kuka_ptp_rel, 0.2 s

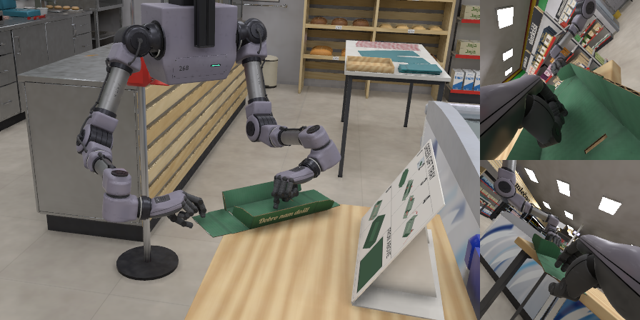R joints 10 30 81 111 -78 -86, 479 -236 11, 20 68 -71, 20 68 71, 31, tips 15 24 125, 22 69 126, 5 70 125, -11 40 66, -27 38 59. L joints 23 -7 83 57 -92 -87, 532 17 13, 18 -46 -87, 11 89 -44, 0, tips 21 -44 80, 21 -50 125, 5 -43 74, -11 -40 66, -27 -38 60. Torso joints 417. Base. Camera 1658 -868 693, -78 51 -35, 54 84 3

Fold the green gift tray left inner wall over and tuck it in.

R: PTP_REL {A1 -0.37, A2 -1.76, A3 0.77, A4 -1.78, A5 0.56, A6 0.28}
R: GRIP(20.9)
R: SET_thumb({thumb_x -0.5, thumb_y 3.4, thumb_z 0.0})
R: SET_index({index_x -0.4, index_y -4.1, index_z 0.0})
R: SET_middle({middle_x 0.0, middle_y -3.4, middle_z 0.0})
